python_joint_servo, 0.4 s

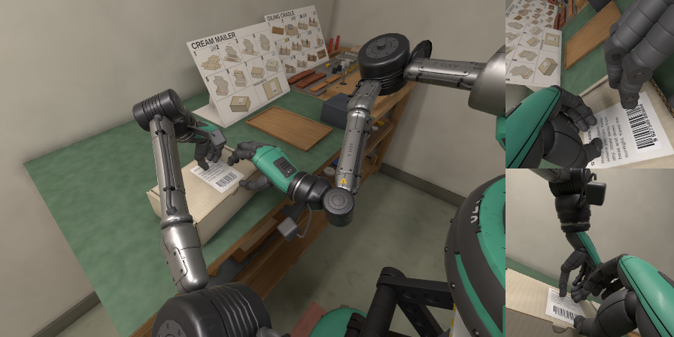R joints 93 21 -120 122 -11 -108 124, 485 -11 118, 79 2 -61, 60 -16 78, 36, tips 15 21 125, 21 73 126, 4 73 125, -13 73 121, -27 75 109. L joints 62 11 -39 72 63 -79 -45, 587 -16 93, 12 0 -99, -17 99 -2, 18, tips 16 -33 122, 21 -66 124, 4 -65 124, -12 -68 122, -28 -70 109. Torso joints 250. Base. Camera 213 290 477, 47 -60 -65, -79 -61 -1
right.servo_j([1.623, 0.370, -2.101, 2.125, -0.200, -1.890, 2.170])
right.gripper.move(0.036)
right.move_thumb(0.015, 0.021, 0.125)
right.move_index(0.021, 0.073, 0.126)
right.move_middle(0.004, 0.073, 0.125)
right.move_ring(-0.013, 0.073, 0.121)
right.move_little(-0.027, 0.075, 0.109)
left.servo_j([1.084, 0.185, -0.688, 1.256, 1.095, -1.385, -0.786])
left.gripper.move(0.018)
left.move_thumb(0.016, -0.033, 0.122)
left.move_index(0.021, -0.066, 0.124)
left.move_middle(0.004, -0.065, 0.124)
left.move_ring(-0.012, -0.068, 0.122)
left.move_little(-0.028, -0.070, 0.109)
torso.move(0.250)
base.move(0.000, 0.000, 0.000)

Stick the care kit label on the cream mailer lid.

right.servo_j([1.620, 0.365, -2.096, 2.106, -0.196, -1.876, 2.168])
right.gripper.move(0.037)
right.move_ring(-0.013, 0.072, 0.121)
left.servo_j([1.080, 0.185, -0.700, 1.230, 1.082, -1.382, -0.800])
left.gripper.move(0.030)
left.move_thumb(0.015, -0.023, 0.125)
left.move_index(0.021, -0.069, 0.126)
left.move_middle(0.004, -0.068, 0.125)
